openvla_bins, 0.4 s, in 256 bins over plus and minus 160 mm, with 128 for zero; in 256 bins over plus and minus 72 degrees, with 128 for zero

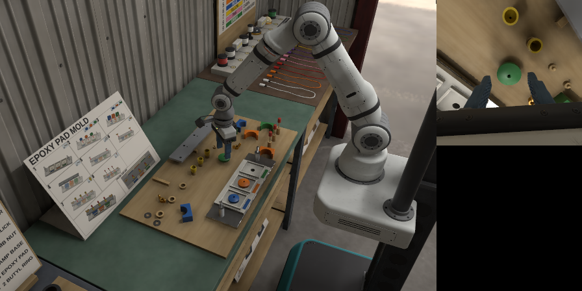R 20 17 1458, 1 78 62, -41 -56 72, 58. Base. Camera 986, 0 -78 -63

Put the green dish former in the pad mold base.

128 130 131 128 128 128 133 128 128 128
